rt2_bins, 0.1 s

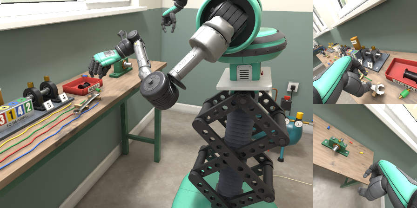R 429 -349 1038, -5 0 -100, 98 -18 -5, 17, tips 15 24 125, 15 69 125, 6 44 75, -10 40 67, -21 39 60. L 558 197 911, 42 1 -91, -56 -78 -27, 10, tips 16 -27 123, 16 -62 124, 6 -44 73, -10 -40 65, -21 -39 59. Base. Camera -43 1049 1227, 33 -85 -40, -93 -37 1

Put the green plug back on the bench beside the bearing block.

0 128 128 128 128 128 128 211 128 128 128 128 128 128 128 128 128 128 128 128 128 128 128 132 121 125 123 133 136 222 127 135 129 127 121 129 128 128 129 128 128 130 128 128 129 128 128 128
